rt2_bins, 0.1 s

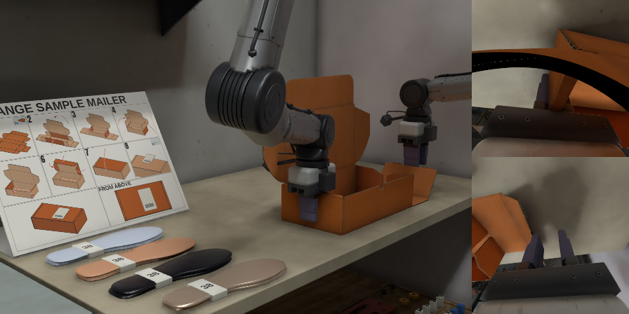R 308 -329 875, 0 -1 -100, 25 -97 1, 28. L 197 94 830, 0 1 -100, 25 -97 -1, 9. Base. Camera -760 857 1193, 84 -51 -20, -52 -85 -1

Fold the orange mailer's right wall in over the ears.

0 128 132 131 128 128 128 175 128 128 128 128 128 128 255 128 128 128
